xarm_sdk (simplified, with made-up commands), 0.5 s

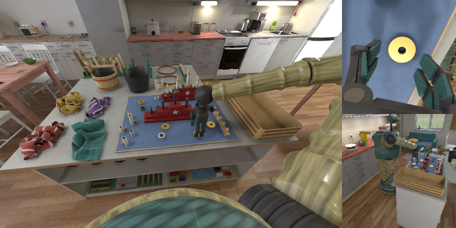R 502 -323 54, 0 0 -100, -97 24 0, 71. Base. Head -20 43. Camera 129 -29 592, 69 -25 -68, -34 -94 0
arm.set_servo_cartesian([502.3, -323.1, 54.1, -179.9, 0.1, -103.8])
arm.set_gripper_position(536)
base.move(0.0, 0.0, 0.0)
head.move(-20.1, 43.0)

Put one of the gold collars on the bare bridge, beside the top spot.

arm.set_servo_cartesian([496.7, -333.4, 52.0, -179.9, 0.2, -103.8])
base.move(0.3, 0.0, 0.0)
